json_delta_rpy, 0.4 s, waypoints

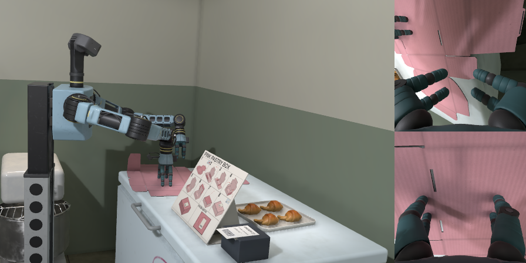R 473 -75 15, 0 0 -100, -3 100 0, 112, tips 18 -65 131, 19 67 132, -19 66 131, -19 -66 131. L 590 205 53, 0 -52 -86, 11 85 -51, 37, tips 19 27 111, 19 -26 111, -19 -26 111, -19 26 111. Base. Camera 218 -2079 612, 19 97 -17, 98 -18 6

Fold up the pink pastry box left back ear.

{"right": {"position": {"x": -0.5, "y": 0.2, "z": -7.9}, "rotation": {"roll": 0.0, "pitch": 0.2, "yaw": -0.5}, "grip": 0.91, "thumb": {"thumb_x": -0.1, "thumb_y": 5.3, "thumb_z": 1.7}, "index": {"index_x": 0.0, "index_y": -4.4, "index_z": 0.9}, "middle": {"middle_x": 0.0, "middle_y": -2.7, "middle_z": 1.1}, "ring": {"ring_x": 0.0, "ring_y": 5.7, "ring_z": 2.0}}, "left": {"position": {"x": -0.8, "y": 1.1, "z": -44.1}, "rotation": {"roll": 0.0, "pitch": 0.1, "yaw": 0.0}, "thumb": {"thumb_x": 0.0, "thumb_y": -0.5, "thumb_z": -0.5}, "index": {"index_x": 0.0, "index_y": -0.4, "index_z": -0.2}, "middle": {"middle_x": 0.0, "middle_y": -0.4, "middle_z": -0.2}, "ring": {"ring_x": 0.0, "ring_y": 0.3, "ring_z": -0.1}}, "base": {"forward": 0.1, "left": 0.4, "turn_left": 0.0}}
